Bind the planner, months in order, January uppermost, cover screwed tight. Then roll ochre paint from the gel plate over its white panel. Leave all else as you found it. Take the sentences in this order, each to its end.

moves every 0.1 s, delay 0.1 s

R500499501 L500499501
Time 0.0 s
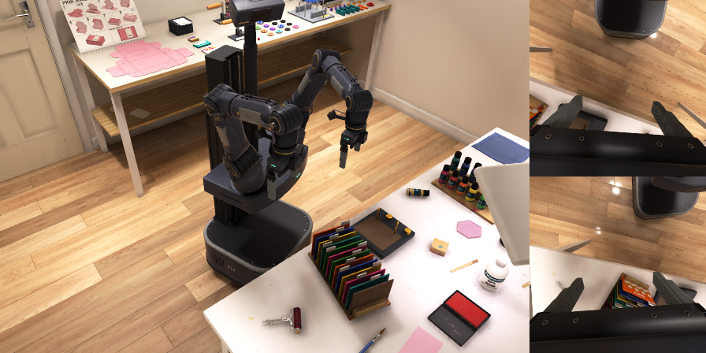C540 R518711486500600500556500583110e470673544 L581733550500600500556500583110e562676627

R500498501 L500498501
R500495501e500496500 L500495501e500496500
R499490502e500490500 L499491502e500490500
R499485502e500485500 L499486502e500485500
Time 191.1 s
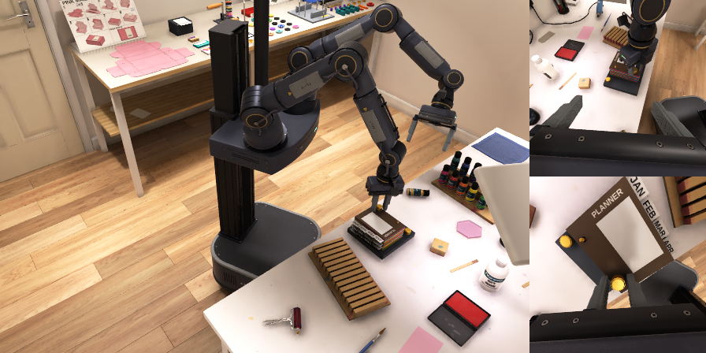C540 R602754507500600500400500490021e563631530 L640711538463569438420510559110e611633622

hold
hold
hold
R499500500500513500500
R499500500500528500500
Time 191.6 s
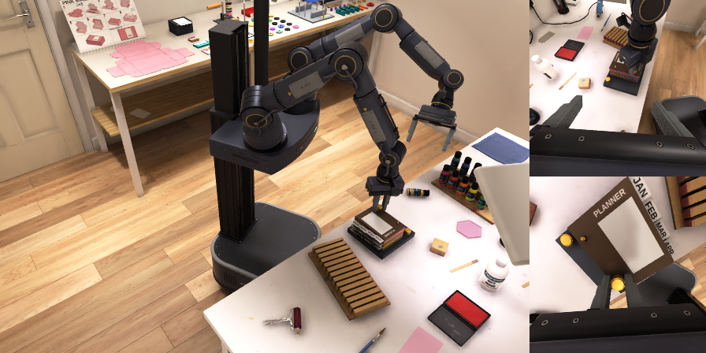C540 R602754507500600500400500491020e563631530 L640711538463569438420510559110e611633622

R499500500500543500500
R499500500500552500500e509506521
R499500500500557500500
R499500501500560500500
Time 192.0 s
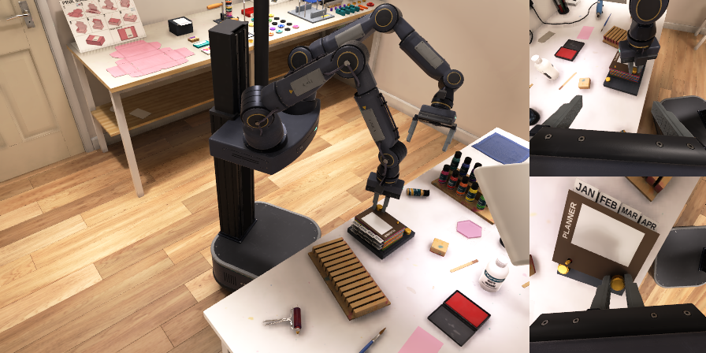C540 R602754507500600500414500552020e565632536 L640711538463569438420510559110e611633622

R499500501500559500500e510509523
R499500501500559500500
R499500500500560500500
R499500500500560500500e509513522
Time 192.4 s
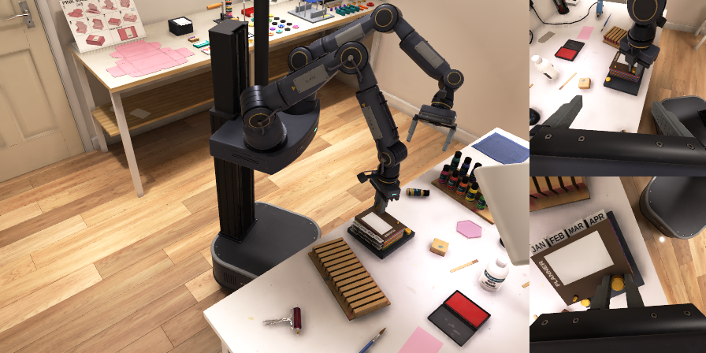C540 R602754507500600500482500598020e569635545 L640711538463569438420510559110e611633622

R499500500500559500500
R499500501500559500500
R499500501500559500500e508516520
R499500501500559500500
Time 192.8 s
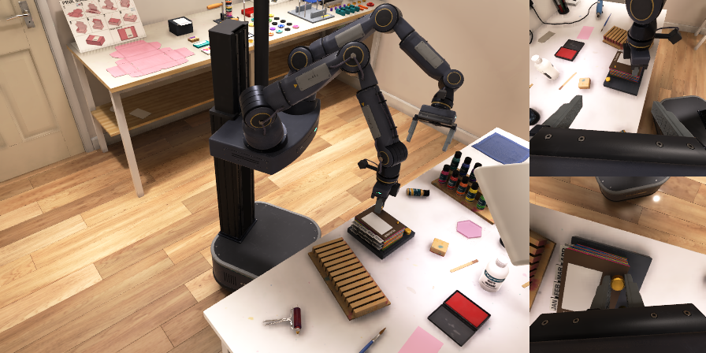C540 R602754507500600500561500579020e572640553 L640711538463569438420510559110e611633622

R499500500500559500500
R499500500500560500500e506517516
R499500500500559500500
R499500500500559500500e505517515
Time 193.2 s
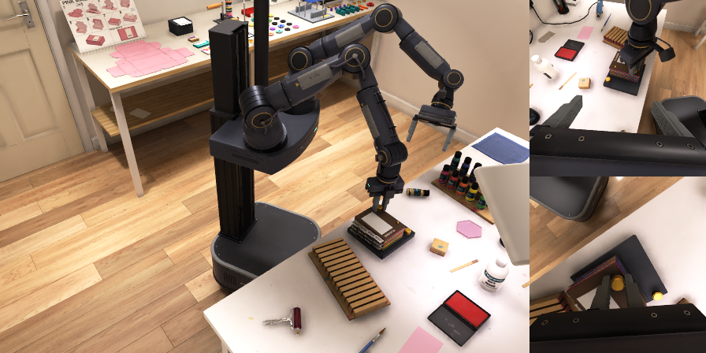C540 R602754507500600500600500508020e574646561 L640711538463569438420510559110e611633622

R499500500500560500500
R499500501500559500500
R499500501500559500500e504515510
R499500500500558500500
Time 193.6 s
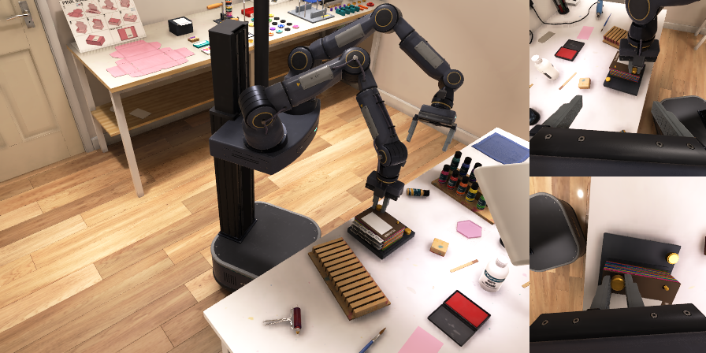C540 R602754507500600500572500431020e576651566 L640711538463569438420510559110e611634622

R499500500500549500500e503514508
R499500500500539500510
R499500500500533500500
R499500500500530500500
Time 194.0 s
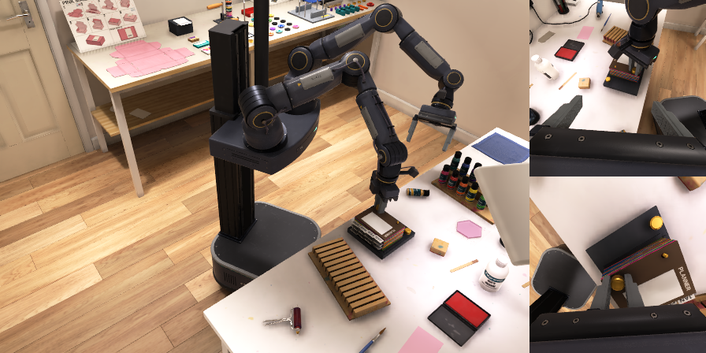C540 R602755507500600500515500401020e577656570 L640711538463569438420510559110e611633622

R499500500500519500500
R499499500
hold
hold
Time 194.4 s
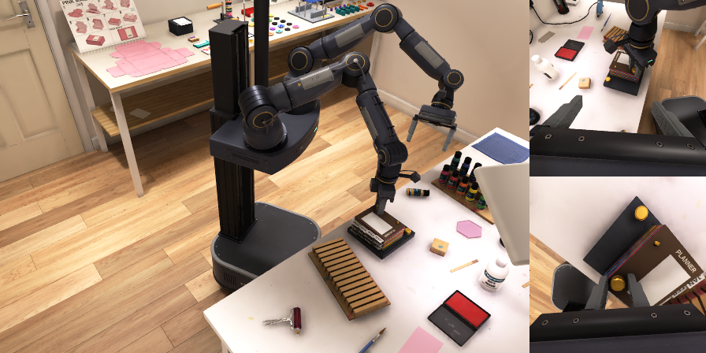C540 R602755507500600500492500400030e577657571 L640711538463569438420510559110e611633622

hold
hold
R499500500500488500500e501502499
R499500500500473500500
R499499500500458500500e500495493
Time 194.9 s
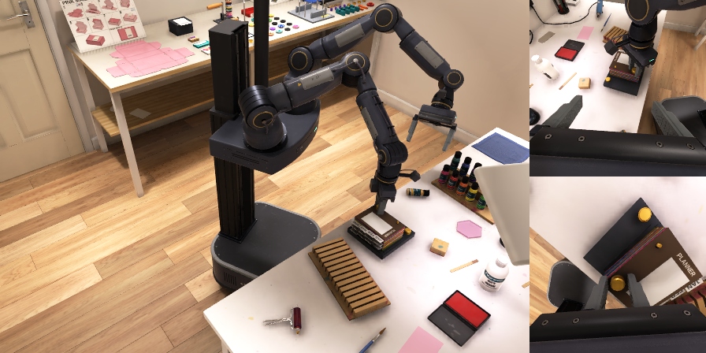C540 R602755507500600500503500400030e577657571 L640711538463569438420510559110e611633622

R499499500500448500500
R499499500500443500500e499491491
R499499500501442500500
R499499500501442500500
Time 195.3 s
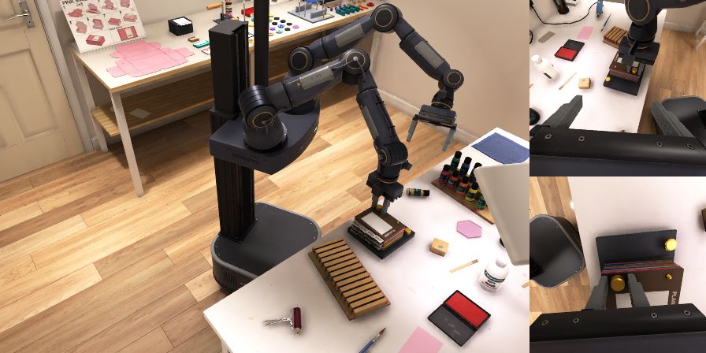C540 R602755507500600500569500427030e576653568 L640711538463569438420510559110e611633622

R499499500500442500500e497487488
R499499501500442499500
R499499501500444500469e497490488
R499500500500452500500
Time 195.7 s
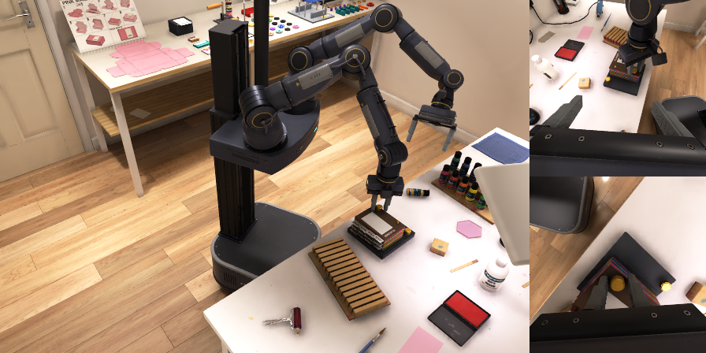C540 R602754507500600500600500501030e575648563 L640711538463569438420510559110e611633622

R499500500500464500500
R499499500500479500500
hold
hold
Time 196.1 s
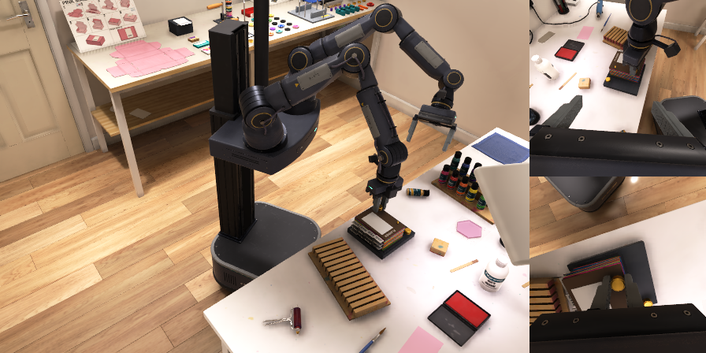C540 R602755507500600500590500543020e574644559 L640711538463569438420510559110e611634622

hold
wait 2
R499499500500513500500e503507505
R499499500500525500500
R499499500500531500500
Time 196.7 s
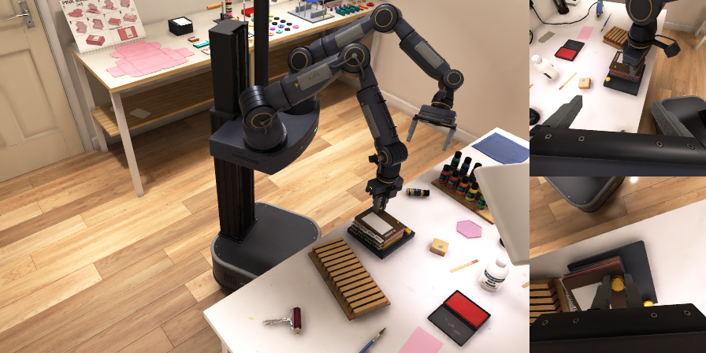C540 R602755507500600500593500538020e574645560 L640711538463569438420510559110e611634622

R499499500500532500500
R499499500500532500500e504511509
R499499500500531500500
R499499500500524500500
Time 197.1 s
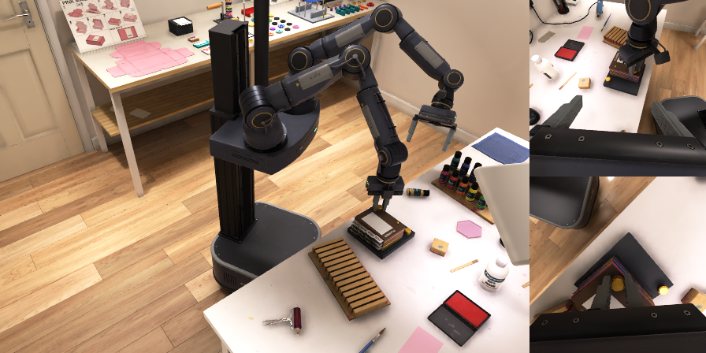C540 R602755507500600500600500494020e575648563 L640711538463569438420510559110e611633622

R499499500500493500500
hold
hold
hold
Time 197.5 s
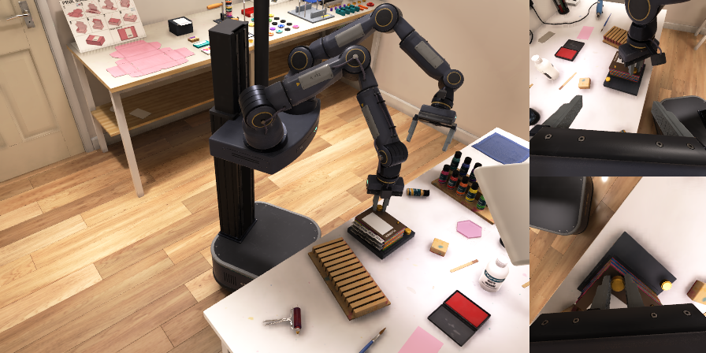C540 R602755507500600500599500489020e575648563 L640711538463569438420510559110e611633622

hold
R499499500500500500516
hold
hold
hold
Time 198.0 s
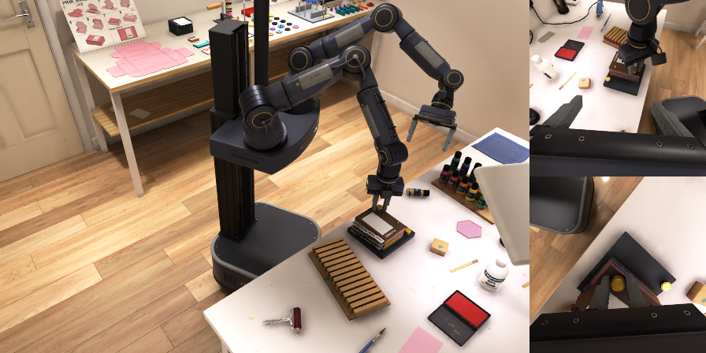C540 R602755507500600500599500490031e575648563 L640711538463569438420510559110e611633622

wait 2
R499499500
R499497500
R499493500500497500500
R499487500500488500500e497493501
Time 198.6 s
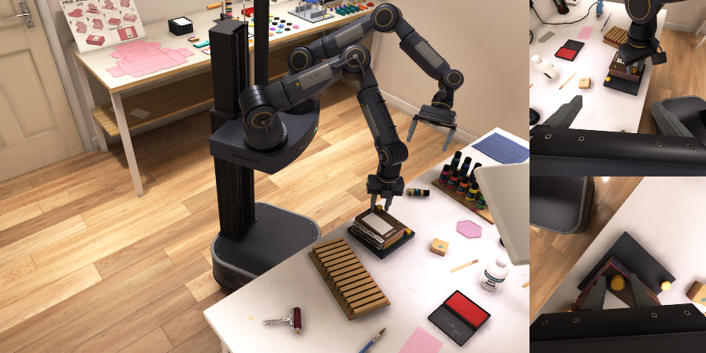C540 R602754507500600500600500490035e575648563 L640711538463569438420510559110e611633622

R500483500500477499500e495489499
R502485499500465499500
R506489496500456500500
R514494491500452500500
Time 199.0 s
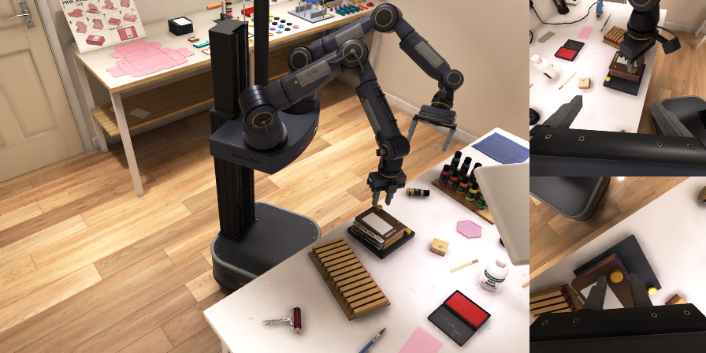C540 R603748507500600500596500528035e573643562 L640711539463569438420510559110e611633622

R523497485500450500500e504504476
R531499481500449500500 L499499500
R534500479500450500500
R534499479500450500500
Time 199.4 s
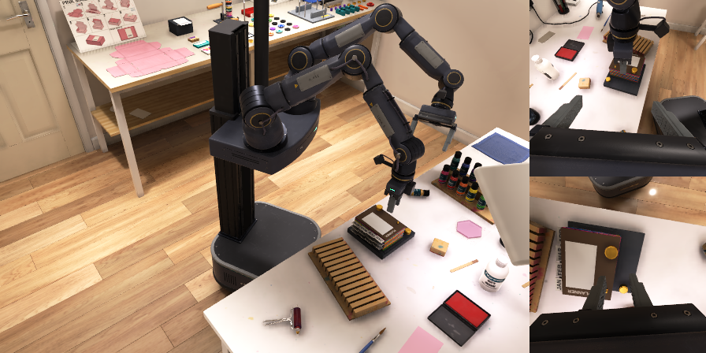C540 R613747501500600500555500584035e574643553 L640711538463569438420510559110e611633622

R529499482500450500500e505516472
R522499487500449499500e503513478
R513499492500452499500
R506499496500454499500
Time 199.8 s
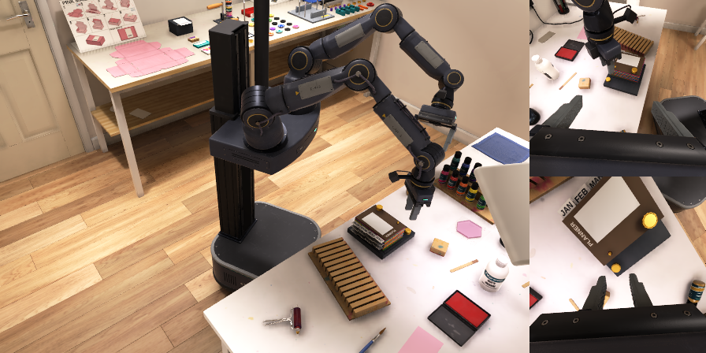C540 R624747494500600500487500599035e575648541 L640711538463569438420510559110e611633622

R501499499500461499500
R499499500500473500500
R499499501500486500500
hold
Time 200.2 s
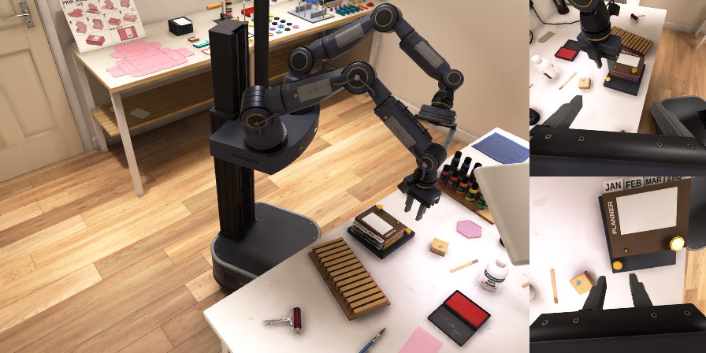C540 R625747493500600500443500582035e574647536 L640710538463569438420510559110e611633622

hold
R499499500499500500500
hold
hold
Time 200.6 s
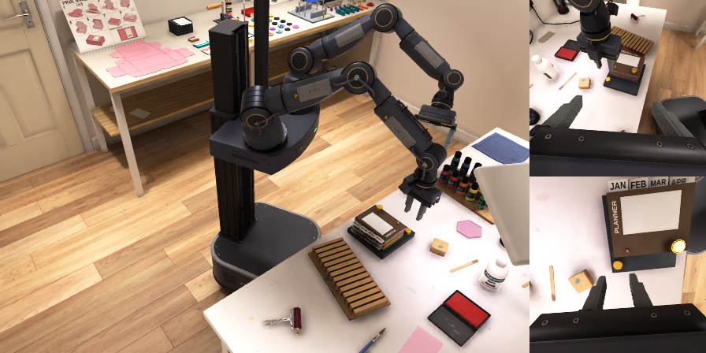C540 R626747493500600500440500580035e574647536 L640711538463569438420510559110e611633622

R499502501
R499506501501499499500
R499514501
R499522500500499500500
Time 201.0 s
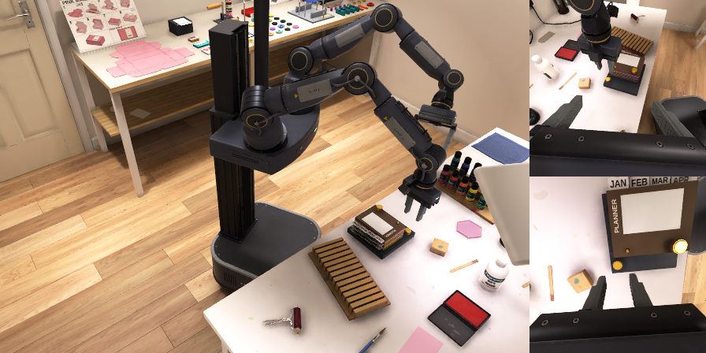C540 R626749493500600500440500580035e574647536 L640711538463569438420510559110e611633622

R499531500500499500500e509524498
R499534500
R499532500
R500527500
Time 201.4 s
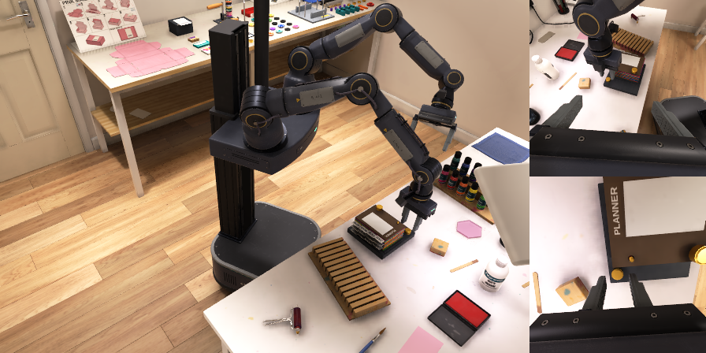C540 R626762493500600500439500579035e577655535 L640711538463569438420510559110e611633622

R499518501
R499510501
hold
R499500500500500500464
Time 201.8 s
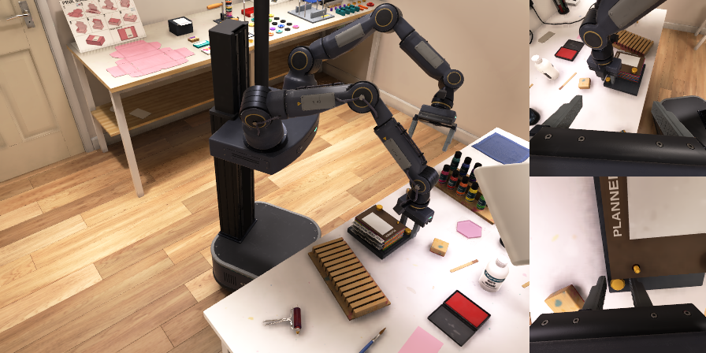C540 R626769493500600500439500579035e578661533 L640711538463569438420510559110e611633622

hold
hold
hold
R499499501
hold
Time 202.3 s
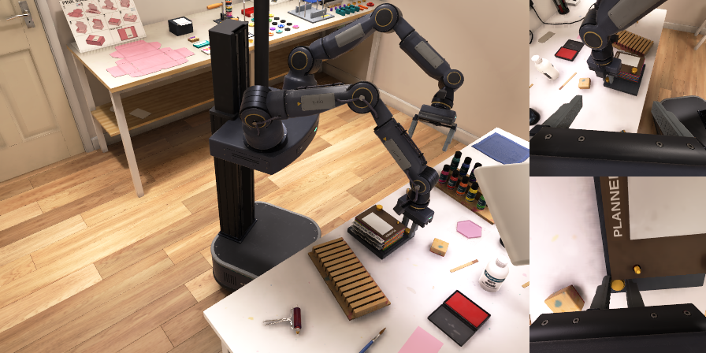C540 R626769493500600500439500579020e578661533 L640711538463569438420510559110e611633622

hold
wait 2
R499496500
R499490500
R499476500
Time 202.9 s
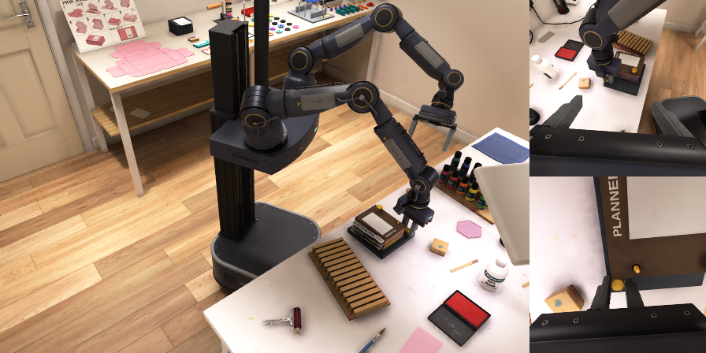C540 R626768493500600500439500579020e578661533 L640711538463569438420510559110e611633622

R499463500
R499454500
R497454500500498500500e492474507
R494463500500491500500
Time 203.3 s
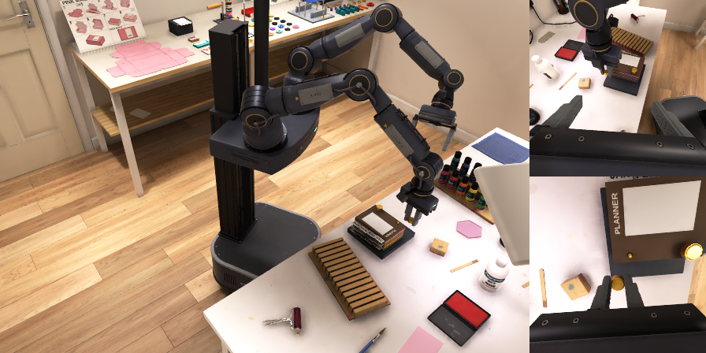C540 R626753493501600500439500579020e576652535 L640711538463569438420510559110e611633622

R488475499500482500500
R480488497500468500500
R475495495500457500500
R477499496500451500500
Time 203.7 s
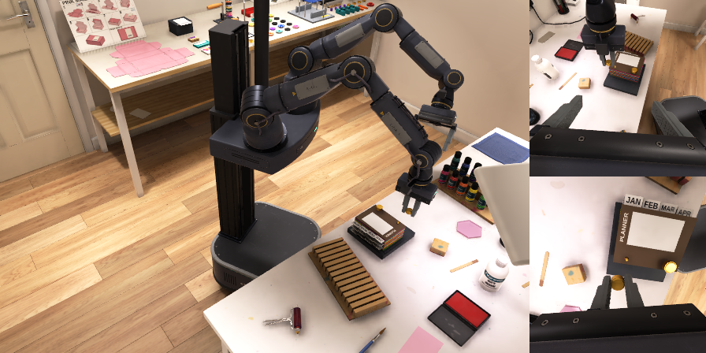C540 R620744492501600500416500555020e571642535 L640711538463569438420510559110e611633622

R484500498500451500500e490490486
R491499499499451500500
R496499500499456500500
R499499500500468500500
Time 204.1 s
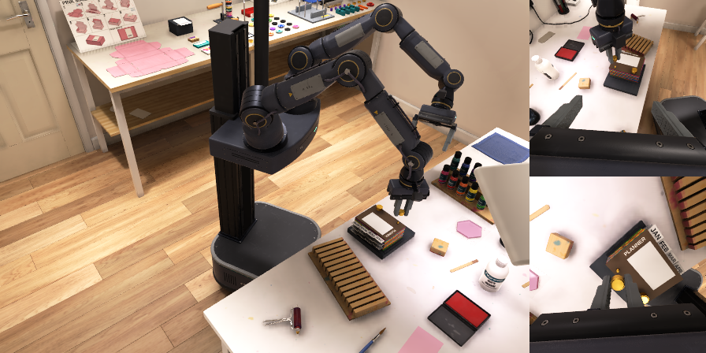C540 R614744491500600500401500490020e566636529 L640711538463569438420510559110e611633622

R499500500500482500500
R499499501500493500500
R499499501
hold
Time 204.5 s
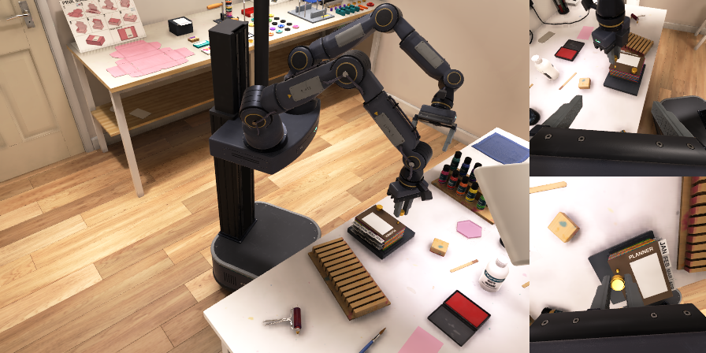C540 R614744491500600500406500466020e564635526 L640711538463569438420510559110e611633622

R499499500500500500500
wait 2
R499501501
R500506501
R499511501
R499514500
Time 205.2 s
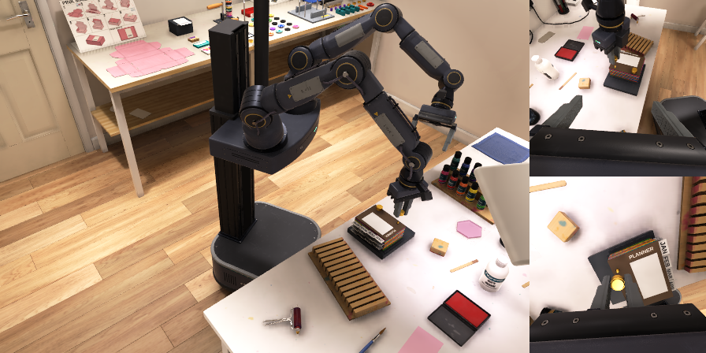C540 R614745491500600500406500466020e565636525 L640711538463569438420510559110e611633622

R499515500
R499513500
R500509500
R500505500
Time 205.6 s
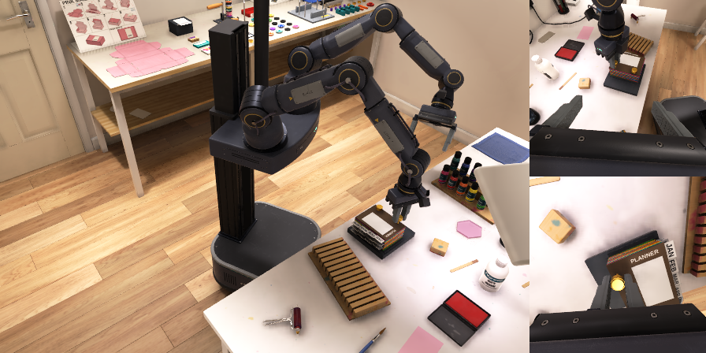C540 R614751491500600500406500466020e567639524 L640711538463569438420510559110e611633622

R499502501
R499500501
hold
hold
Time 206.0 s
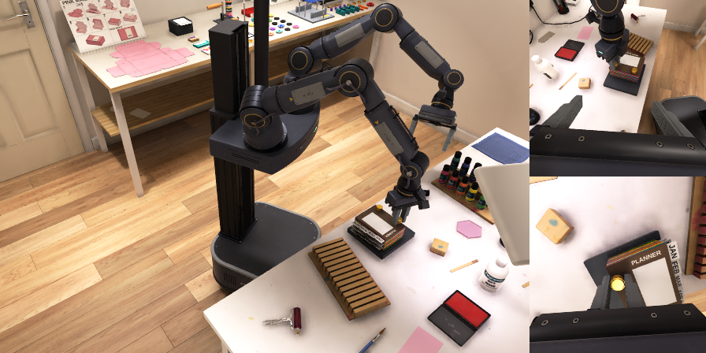C540 R614753491500600500406500466020e567640524 L640711538463569438420510559110e611633622

R499500500500506500500
R499500500500518500500
R499501500500532500500
R499501501500543500500
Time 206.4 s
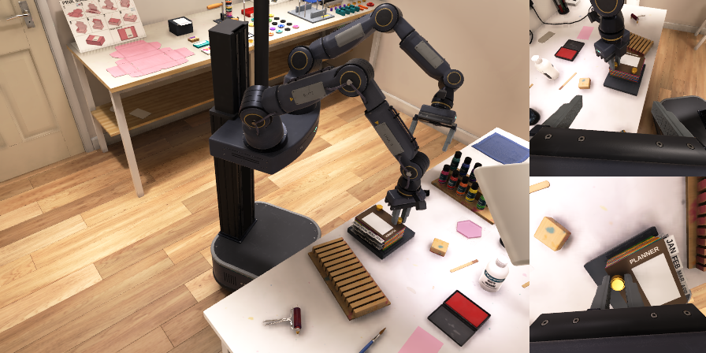C540 R614753491500600500402500482020e568641524 L640711538463569438420510559110e611633622

R499501501500549500500
R499501501500550499500
R499502501500550500500
R499502501500551500500
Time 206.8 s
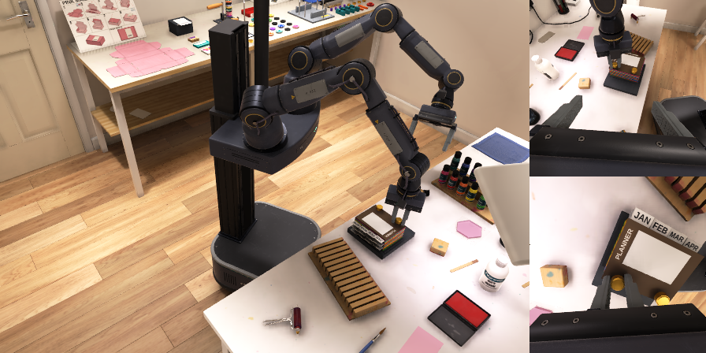C540 R614754491500600500412500548020e570642529 L640711538463569438420510559110e611633622

R499502501500550500500
R499501501500550500500
R499501501500551500500
R499501501500551500500
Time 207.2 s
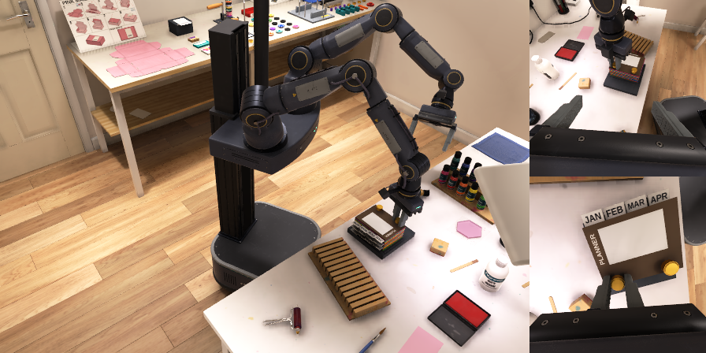C540 R614754491501600500465500594020e572644534 L640711538463569438420510559110e611633622

R499501501500551500500
R499501501500550500500
R499501501500551500500
R499501501500550500500
